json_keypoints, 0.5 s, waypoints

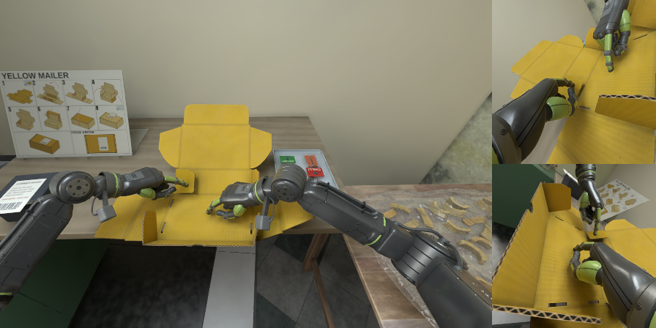R 449 18 859, 5 16 -99, 43 89 17, 0, tips 33 78 94, 28 110 121, 5 40 64, -9 37 59, -22 38 54. L 512 207 881, 20 -24 -95, -62 73 -31, 0, tips 32 -78 94, 29 -112 121, 5 -40 64, -9 -38 59, -22 -38 54. Base. Head -3 41. Camera 104 -4 1354, 75 -4 -66, -5 -100 0
{"right": {"points": [442.2, -0.8, 977.1, 444.2, 9.6, 857.2, 452.8, 27.4, 860.5], "thumb": [32.6, 78.3, 94.2], "index": [28.5, 110.0, 121.4], "middle": [5.4, 40.2, 63.7], "ring": [-9.4, 37.2, 58.8], "little": [-21.6, 37.5, 54.2]}, "left": {"points": [488.5, 235.2, 995.2, 505.9, 214.1, 877.9, 518.2, 199.6, 884.1], "thumb": [32.3, -77.6, 94.3], "index": [29.1, -111.9, 121.0], "middle": [5.2, -39.8, 63.9], "ring": [-9.5, -37.8, 58.5], "little": [-22.1, -37.5, 54.3]}, "base": [0.0, 0.0, 0.000], "head": [-0.055, 0.715]}

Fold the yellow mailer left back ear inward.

{"right": {"points": [443.3, 1.2, 966.9, 443.1, 5.8, 846.6, 451.8, 23.6, 848.9], "index": [26.5, 94.0, 125.3], "middle": [5.3, 40.7, 63.8], "ring": [-9.4, 37.3, 58.8], "little": [-21.4, 37.6, 54.1]}, "left": {"points": [476.2, 312.7, 1004.3, 498.9, 283.3, 889.7, 510.4, 268.8, 897.5], "thumb": [32.2, -77.5, 94.3], "index": [29.1, -113.0, 120.9], "middle": [5.2, -39.9, 63.8], "ring": [-9.5, -37.8, 58.4], "little": [-22.0, -37.5, 54.2]}, "head": [-0.053, 0.712]}
